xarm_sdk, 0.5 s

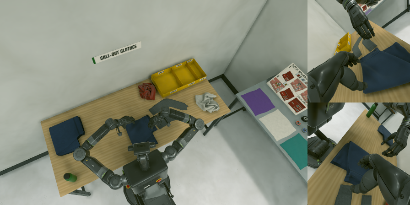R 328 -250 177, -1 -17 -98, 9 98 -18, 70, tips 15 4 124, 21 89 125, 4 89 125, -13 89 122, -28 91 109. L 439 -46 177, 1 -17 -98, -8 98 -17, 69, tips 15 -5 125, 21 -89 126, 4 -89 125, -13 -90 121, -28 -92 108. Base. Camera -162 100 1736, 40 -25 -88, -46 -89 4
right.set_servo_cartesian([327.9, -250.4, 177.2, -169.9, 0.2, 174.8])
right.set_gripper_position(617)
right.move_thumb(14.9, 4.2, 124.4)
right.move_index(21.0, 88.8, 125.4)
right.move_middle(3.8, 89.0, 125.1)
right.move_ring(-12.7, 89.3, 122.0)
right.move_little(-27.6, 91.2, 108.6)
left.set_servo_cartesian([438.7, -45.6, 176.9, -170.1, -0.1, -175.2])
left.set_gripper_position(614)
left.move_thumb(14.8, -4.7, 124.7)
left.move_index(21.0, -89.0, 125.6)
left.move_middle(4.1, -89.0, 125.4)
left.move_ring(-12.7, -89.6, 121.4)
left.move_little(-27.6, -91.8, 108.3)
base.move(0.0, 0.0, 0.0)

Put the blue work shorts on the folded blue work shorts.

right.set_servo_cartesian([320.9, -223.7, 174.9, -169.7, 0.0, 175.0])
right.set_gripper_position(592)
right.move_thumb(14.9, 7.9, 124.4)
right.move_index(21.0, 87.4, 125.3)
right.move_middle(3.8, 88.2, 125.1)
right.move_ring(-12.7, 87.3, 122.0)
right.move_little(-27.6, 90.2, 108.5)
left.set_servo_cartesian([445.1, -42.4, 169.0, -170.2, -0.1, -175.9])
left.set_gripper_position(585)
left.move_thumb(14.8, -6.6, 124.7)
left.move_index(21.0, -88.0, 125.6)
left.move_middle(4.1, -87.6, 125.4)
left.move_ring(-12.6, -87.6, 121.4)
left.move_little(-27.5, -90.3, 108.5)
